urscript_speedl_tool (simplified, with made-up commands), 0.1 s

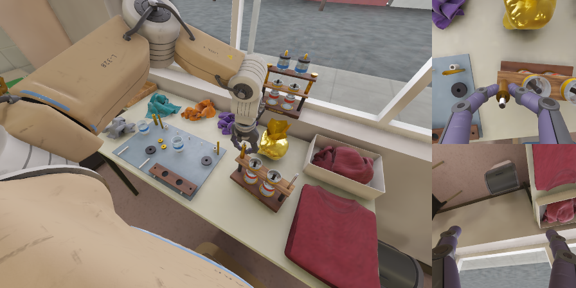R 602 256 19, 31 91 26, -63 0 77, 126, tips 0 -74 146, 0 74 147. L 101 466 389, 11 98 17, 81 1 -58, 10, tips 0 13 145, 0 -14 146. Base. Head 36 48. Camera 626, 0 74 67, 100 0 0

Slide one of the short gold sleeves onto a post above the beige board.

right: speedl(in_tool([0.000, 0.000, 0.000, 0.00, 0.00, 0.00]), a=5)
right: rq_move(0)
right: set_thumb([0.000, 0.000, 0.000])
right: set_index([0.000, 0.000, 0.000])
left: speedl(in_tool([0.000, 0.000, 0.000, 0.00, 0.00, 0.00]), a=5)
left: rq_move(232)
left: set_thumb([0.000, 0.038, 0.007])
left: set_index([0.000, -0.051, 0.011])
set_base([0.000, 0.000, 0.00])
set_head([0.00, 0.00])
